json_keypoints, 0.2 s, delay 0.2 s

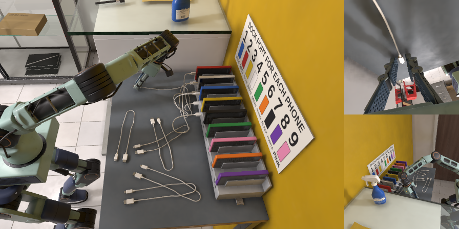R 453 310 25, -46 12 -88, -24 -97 0, 22. Base. Camera 503 -477 802, 9 61 -79, 99 -10 4
{"arm": {"points": [507.6, 296.2, 131.0, 457.9, 330.5, 25.2, 447.8, 289.7, 25.1]}, "base": [0.0, 0.0, 0.000]}

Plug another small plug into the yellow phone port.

{"arm": {"points": [510.1, 292.4, 131.0, 462.1, 329.0, 25.3, 450.0, 288.8, 25.1]}, "base": [0.2, 0.0, 0.000]}
